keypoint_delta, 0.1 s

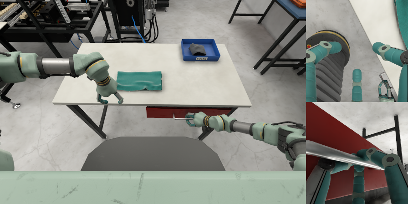R 229 793 380, -49 73 48, -85 -29 -44, 0, tips 0 -5 144, 12 1 143, 0 5 145. L -202 552 373, 0 100 10, 0 -10 100, 60, tips 0 38 146, 33 -19 146, -33 -19 146. Base. Head 0 57. Camera 1506, 0 84 54, 100 0 0

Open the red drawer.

R501497498522507511477491488t500522485i474491481m526480474 L500500499500499506500500497t500500500i500500500m500500500 B500500500
